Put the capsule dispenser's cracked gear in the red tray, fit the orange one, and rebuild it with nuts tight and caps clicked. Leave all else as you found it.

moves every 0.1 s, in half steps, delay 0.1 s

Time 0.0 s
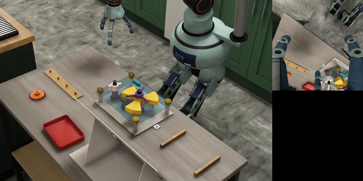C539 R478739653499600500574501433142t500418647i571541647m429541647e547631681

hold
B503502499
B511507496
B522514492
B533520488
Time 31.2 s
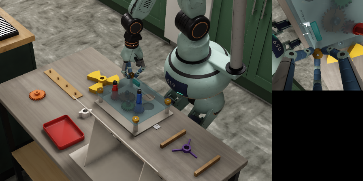C539 R498761605500600500400500508021t500481646i516510645m484508646e544627626

R502498500500384498500
R502498500500382500500
R502498500498384500500
R502500502500384498500
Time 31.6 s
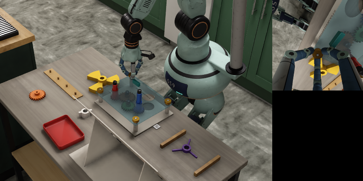C539 R498761605500600500439500421021t500481646i514511645m483507646e544627626

R500500500500384500500i485485489m521493489
R502498500500382500500
R502498500500382500500
R502498500500384500500
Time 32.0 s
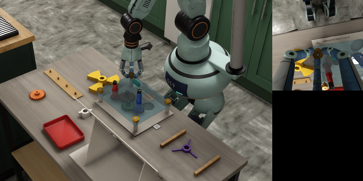C539 R498761605500600500511500401021t500482645i516510645m484508646e543627626

R502498502500384500500
R502498502500384500500
R502498502498384498500
R502498502498382498500
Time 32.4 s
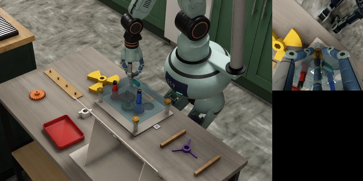C539 R498761605500600500584501446021t500482645i516510645m484508646e544627626

R502498502500392500500
R502500502500432500500i485484489m521495489
R502498502500478500500
hold
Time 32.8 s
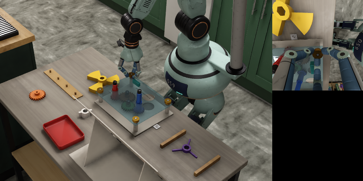C539 R498761605500600500599500516021t500481646i516509645m484508646e543627626

hold
Rt500507497i491493495m510497495
Rt500501500i499500500m500499500
Rt500498500i502501500m498501500
Rt500497500i503502500m497502500
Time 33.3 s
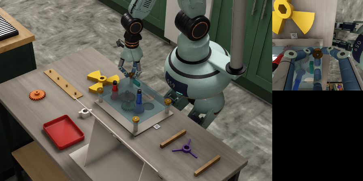C539 R498761605500600500599500517023t500480646i517510646m483509646e544627626

R500500502
Ri502501500
R500500500500500500500
hold
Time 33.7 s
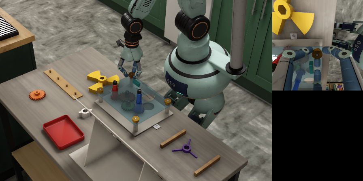C539 R498761605500600500599500517029t500477646i520511646m481510646e544627626

R500498500500526500500t500499500m499501500
R500492500502574500500i501501500
R500490500502606500500t500499500m498501500
R500494500500616500500t500499500
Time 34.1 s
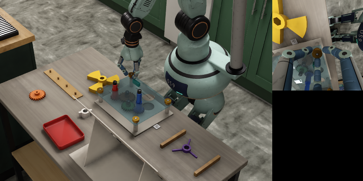C539 R499760605500600500595500470031t500476646i520512646m480511646e545627627

R500498500500618500500i501501501m499501501
R500500500502618500500
R500500500502618500500
R500502500502616500500
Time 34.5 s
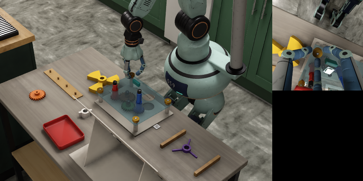C539 R498759605500600500546500411033t500476646i521513647m479512647e545627627

R500502500502616500500
R500500498500618502500
R500500500500618502500
R500500500500616500500t500499501
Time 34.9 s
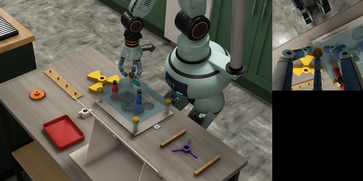C539 R499760605500600500460500408033t500476646i522513647m479512647e545627627

R498500500502616500500
R500500500502618500500
R500500500500618500500
R500500500500618500500
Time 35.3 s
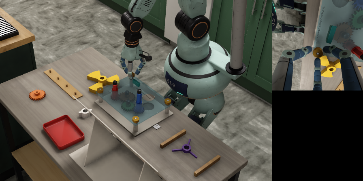C539 R498760605500600501404500473034t500475647i521513647m479512647e545627626

R500500500500618500500
R500500500502618500500
R500500500502616500500
R500500500502616502500
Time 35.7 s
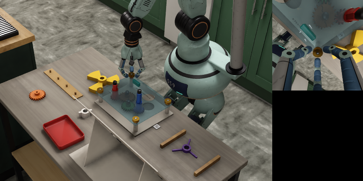C539 R498760605501600500419500559034t500475647i521513647m479512647e545627626

R500500500502616502500
R500500500500618502500
R500500500500616500500
R500500500500616500500
